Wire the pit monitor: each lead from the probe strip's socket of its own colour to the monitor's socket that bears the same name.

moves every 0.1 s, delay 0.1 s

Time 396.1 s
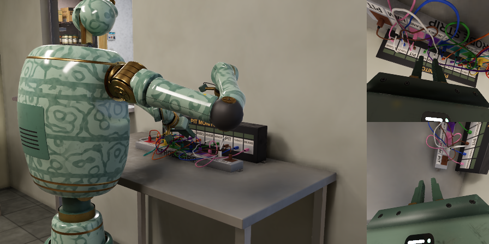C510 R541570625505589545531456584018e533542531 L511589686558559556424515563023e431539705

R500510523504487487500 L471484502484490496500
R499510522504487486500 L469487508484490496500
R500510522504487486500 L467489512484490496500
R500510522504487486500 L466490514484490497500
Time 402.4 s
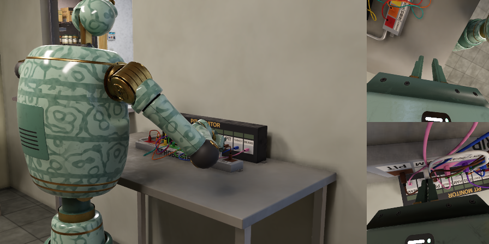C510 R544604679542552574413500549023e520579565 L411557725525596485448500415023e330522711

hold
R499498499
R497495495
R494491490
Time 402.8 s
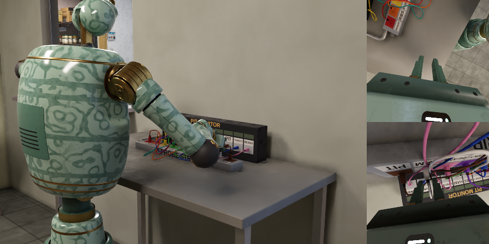C510 R544604679542552574413500549023e520579565 L410557725525596485448500415023e330522711

R490484481
R486476475
R484468472e503494478
R482463471499500500537
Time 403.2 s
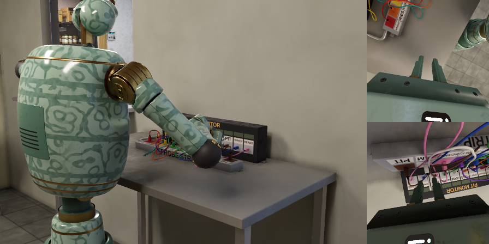C510 R540597672542552574413500549023e521577559 L411557725525596485448500415023e330522711

R480459475
R478457482
R479458488
R482463492
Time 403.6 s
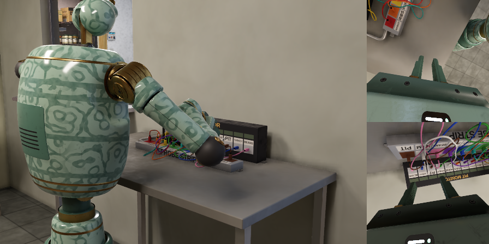C510 R530578661542552574413500549060e525573554 L410557725525596485448500415023e330522711

R486472496
R491481498
R496491499
R498497500
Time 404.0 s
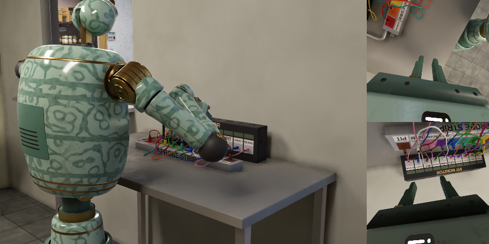C510 R525568659542552574413500549060e526572558 L410557725525596485448500415023e330522711

hold
R500500500
hold
Re508489497
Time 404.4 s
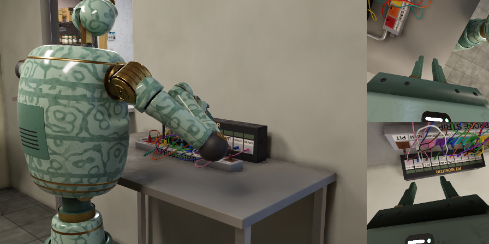C510 R525568659542552574413500549060e526572559 L411557725525596485448500415023e330522711

Re518474495
Re521466495
R500500499e519466496
Re517466498
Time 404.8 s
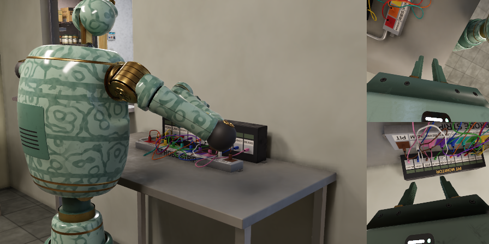C510 R525567659542552574413500549060e534560557 L411557725525596485448500415023e330522711

R500500499e515467499
Re512468500
Re510469501
R500500499e509470501
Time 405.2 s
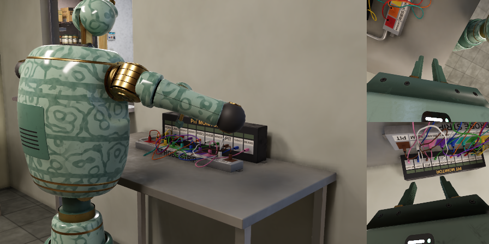C510 R525567659542552574413500549060e538549557 L411557725525596485448500415023e330522711

R500500499e505482502
Re501494501
hold
hold
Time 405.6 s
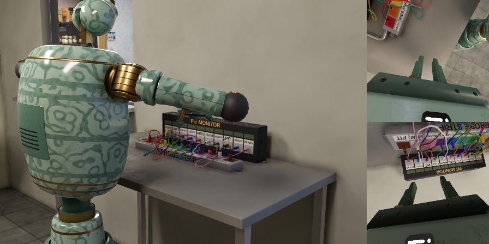C510 R525567659542552574413500549060e541541557 L411557725525596485448500415023e330522711

R500500500500501500500
R500500500
hold
hold
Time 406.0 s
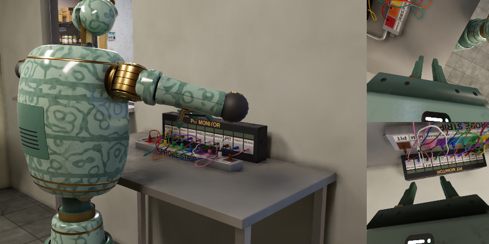C510 R525568659543552574413500550060e541542558 L411557725525596485448500415023e330522711

hold
hold
hold
hold
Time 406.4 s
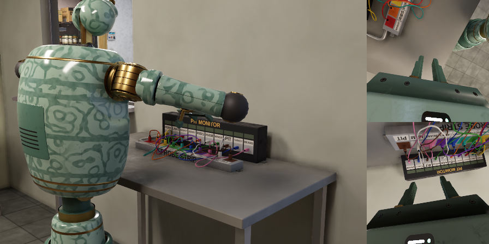C510 R525568659543552574413500550060e541542558 L411557725525596485448500415023e330522711

hold
hold
hold
hold
